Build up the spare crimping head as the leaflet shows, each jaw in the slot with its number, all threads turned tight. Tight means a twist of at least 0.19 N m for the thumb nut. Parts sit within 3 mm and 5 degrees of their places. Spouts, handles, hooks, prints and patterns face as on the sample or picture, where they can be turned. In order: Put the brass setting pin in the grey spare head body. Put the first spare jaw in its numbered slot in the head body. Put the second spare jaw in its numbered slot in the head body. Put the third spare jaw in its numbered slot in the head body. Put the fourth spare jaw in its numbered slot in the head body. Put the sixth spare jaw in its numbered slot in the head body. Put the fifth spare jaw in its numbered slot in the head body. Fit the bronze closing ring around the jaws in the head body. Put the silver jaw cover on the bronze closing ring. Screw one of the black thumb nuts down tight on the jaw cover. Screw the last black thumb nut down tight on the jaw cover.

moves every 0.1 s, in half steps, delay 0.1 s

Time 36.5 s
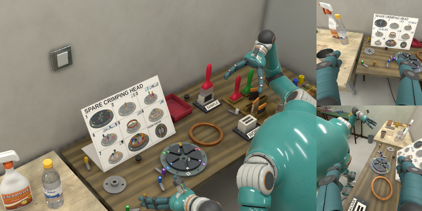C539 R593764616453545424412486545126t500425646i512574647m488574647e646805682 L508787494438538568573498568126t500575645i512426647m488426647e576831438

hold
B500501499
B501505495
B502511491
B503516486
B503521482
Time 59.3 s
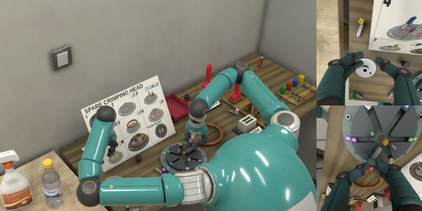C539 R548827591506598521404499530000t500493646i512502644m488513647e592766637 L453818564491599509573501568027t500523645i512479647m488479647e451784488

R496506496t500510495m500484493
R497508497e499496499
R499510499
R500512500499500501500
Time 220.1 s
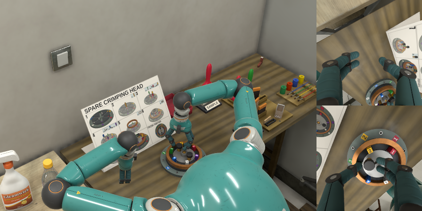C539 R530827589501600499599499487033t500474646i512524646m488525647e594779625 L472819544488595529485470594045t500531645i512469646m488469646e428770474

R500500500500432500500
R500500500500476500500
hold
hold
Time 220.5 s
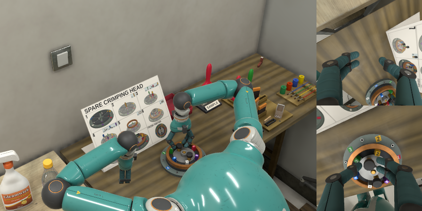C539 R530827589501600500592499538033t500474646i512524646m488525647e594779625 L472819544488595529485470594045t500531645i512469646m488469646e428770474

hold
hold
hold
R500502500
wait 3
Rt500505500i500496500m500495500
R500500500500502500500
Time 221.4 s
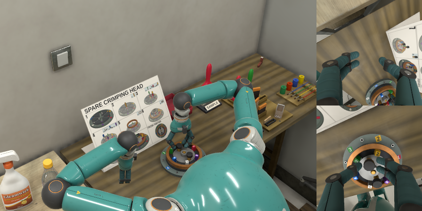C539 R530827589501600499593499538033t500474646i512524646m488525647e594779625 L472819544488595529485470594045t500531645i512469646m488469646e428770474

R500500500500506500500t500505500i500496500m500495500
R500500500500516500500t500505500i500496500m500495500
R500500500500552500500t500500499i500496500m500495500
R500500500500590500500t500499500i500496500m500495500
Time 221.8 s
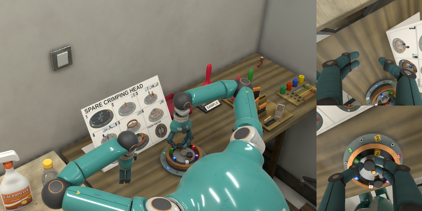C539 R530827589501600499594499535024t500479646i512520646m488520647e594779625 L472819544488595529485470594045t500531645i512469646m488469646e428770474

R501500501500606500500i500496500m500495500
R500500500500610500500t500507498i500497499m500496498
R499500499500610500500t500519493i500489496m500488495
R499500499500610500500t500529486i500482492m500480491e503488500
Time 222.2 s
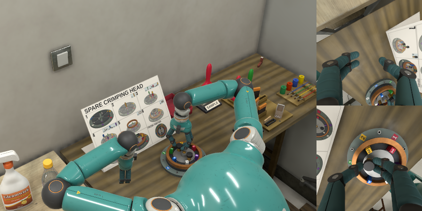C539 R530827589501600499592499460020t500479646i512516646m488516647e595778625 L472819544488595529485470594045t500531645i512469646m488469646e428770474

R500500500500612500500t500530484i500479490m500477489
R501498499500612500500t500530484i500478490m500476489
R501498499500612500500
R500498497500610500500
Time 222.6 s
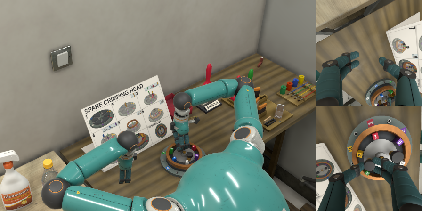C539 R530827590500600499542499409016t500482645i512515646m488515646e595777625 L472819544488595529485470594045t500531645i512469646m488469646e428770474

R499498499500610500500
R499498499500610500500
R499498499500610500500e499486499
R499498499500610500500
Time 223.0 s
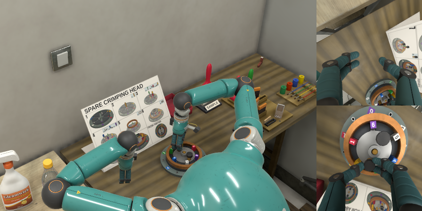C539 R530828589500600499452500413016t500482645i512515646m488515646e595776625 L472819545488595529485470594045t500531645i512469646m488469646e428770474

R499498499500610500500
R499498499500610500500
R499498499500612500500
R499498499500608500500
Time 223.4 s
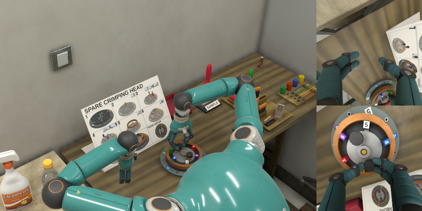C539 R530828589501600499403500476016t500482645i512515646m488515646e595774625 L472819544488595529485470594045t500531645i512469646m488469646e428770474

R497498500500578500500
R497498500500552500500
R497498500500540500500
R497498500500538500500
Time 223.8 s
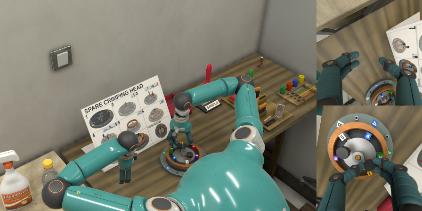C539 R530828589501600499407501536016t500482645i512515646m488515646e595774625 L472819544488595529485470594045t500531645i512469646m488469646e428770474

R497498500500536500500e500490500
R497498500500536500500
R499498501500536500500
R499498501500536500500
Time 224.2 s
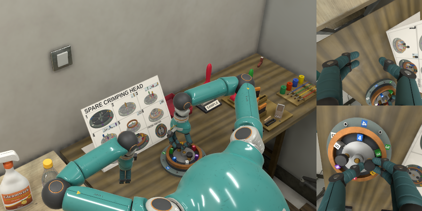C539 R530828589501600499421501561016t500482645i512515646m488515646e595773625 L472819544488595529485470594045t500531645i512469646m488469646e428770474

R499498501500536500500
R499498501500536500500
R499498501500536500500
R499498501500542500500
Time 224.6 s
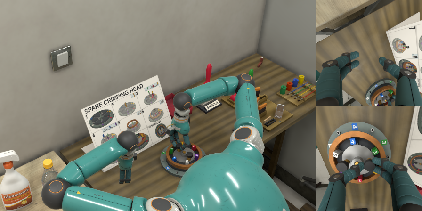C539 R530828589501600499437501578016t500482645i512515646m488515646e595773625 L472819544488595529485470594045t500531645i512469646m488469646e428770474

R499498501500568500500
R499498501500596500500
R499498501500608500500
R500498500500610500500e501488499
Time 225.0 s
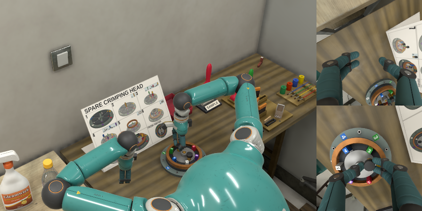C539 R530828589501600499486501599016t500482645i512515646m488515646e595773625 L472819544488595529485470594045t500531645i512469646m488469646e428770474

R500498500500610500500
R500498500500604500500
R500498500500564500500
R500498500500524500500
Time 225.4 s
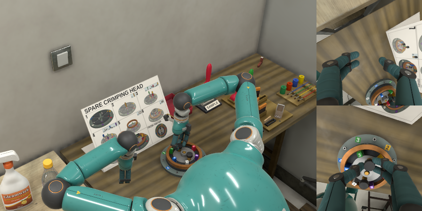C539 R530828589500600499562500578016t500482645i512515646m488515646e596771625 L472819544488595529485470594045t500531645i512469646m488469646e428770474

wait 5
R500496500
hold
hold
Rt500516494i500489496m500487495
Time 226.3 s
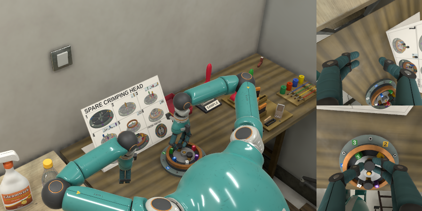C539 R530828589501600499570500572016t500482645i512515646m488515646e596771625 L472819544488595529485470594045t500531645i512469646m488469646e428770474

Rt500499500i500499500m500499500
R500496500500498500500t500499500i500501500m500501500
R500498500500494500500t500498500i500502500m500502500
R500498500500478500500t500497499i500503499m500503499
R500500500500456500500t500495500i500506500m500507500
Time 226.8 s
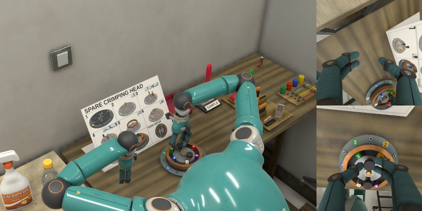C539 R530827589500600499567500574022t500479645i512518646m488518647e596771625 L472819544488595529485470594045t500531645i512469646m488469646e428770474

R500500500500424500500i500506500m500507500
R500500500500398500500t500498500m500505500
R500500500500386500500e500498500
R500500500500384500500
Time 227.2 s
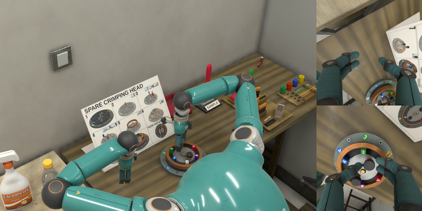C539 R530827589501600499512501599032t500474645i512523646m488524646e596772625 L472819544488595529485470594045t500531645i512469646m488469646e428770474

R500500500500384500500
R500500500500384500500
R500500500500384500500
R500500500500384500500
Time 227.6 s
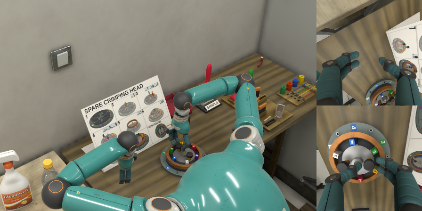C539 R530827589500600500439501580033t500475645i512524646m488525646e595773625 L472819544488595529485470594045t500531645i512469646m488469646e428770474

R501500499500384500500
R500500500500382500500
R500500500500384500500e500498500
R500500500500384500500
